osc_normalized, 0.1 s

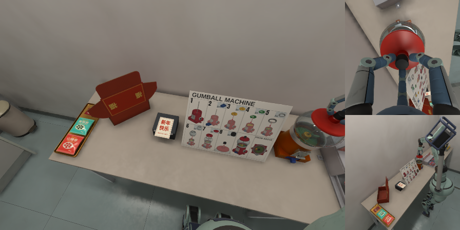R 461 -298 302, 1 1 -100, -67 74 0, 34, tips 0 -25 146, 22 13 147, -22 12 147. Base. Camera 42 226 736, 55 12 -83, 22 -98 0

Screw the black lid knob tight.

[0.000, 0.000, 0.000, 0.000, 0.000, -0.085, 0.65, 0.000, 0.000, 0.000, 0.000, 0.000, 0.000, 0.000, 0.000, 0.000, 0.000, 0.000, 0.000]
